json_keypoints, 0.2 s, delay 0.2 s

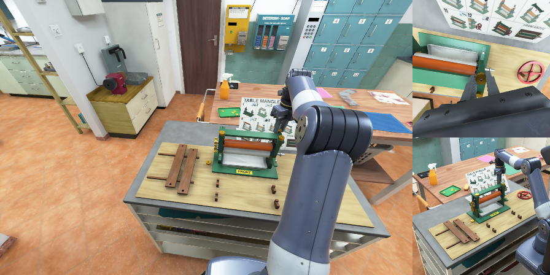R 615 -83 226, -1 0 -100, 46 -89 0, 23. Base. Camera 25 165 662, 75 10 -66, 14 -99 0
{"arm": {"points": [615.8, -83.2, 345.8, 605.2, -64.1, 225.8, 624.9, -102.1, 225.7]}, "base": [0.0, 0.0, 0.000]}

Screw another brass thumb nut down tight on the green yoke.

{"arm": {"points": [616.0, -83.0, 346.0, 603.5, -59.4, 226.1, 627.0, -106.6, 225.9]}, "base": [0.0, -0.1, 0.000]}
